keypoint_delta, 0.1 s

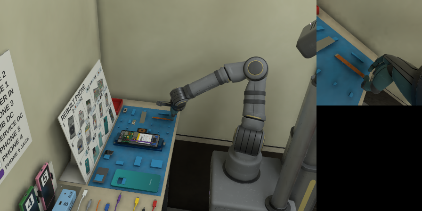R 92 908 1214, -13 99 1, 23 2 97, 7, tips 15 26 90, 15 54 92, 6 37 62. Base. Camera 928, 2 57 82, 100 -3 0

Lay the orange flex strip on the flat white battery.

R500507499502500507500499498t500500500i500500500m500500500 B500500500
